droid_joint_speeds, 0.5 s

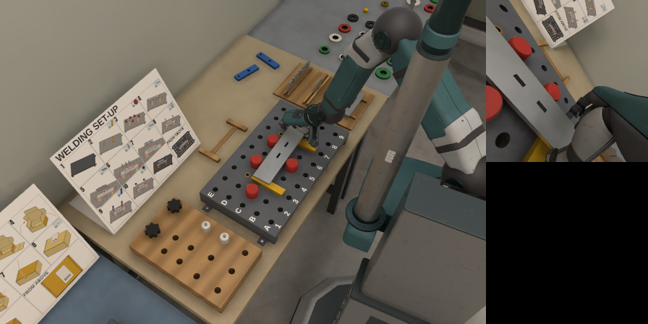R joints -63 47 120 -26 -24, 289 458 907, 25 -3 -97, 14 99 0, 37, tips 15 12 125, 15 84 126, 6 43 74. Torso joints 759. Base. Camera -662 197 2050, 54 25 -80, 43 -90 0

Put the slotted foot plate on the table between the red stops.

[-0.03, -0.03, 0.03, 0.02, 0.06, 0.82, 0.004, 0.059, -0.012, 0.004, -0.059, -0.010, 0.000, 0.000, -0.011, 0.000, 0.000, 0.000, 0.000]
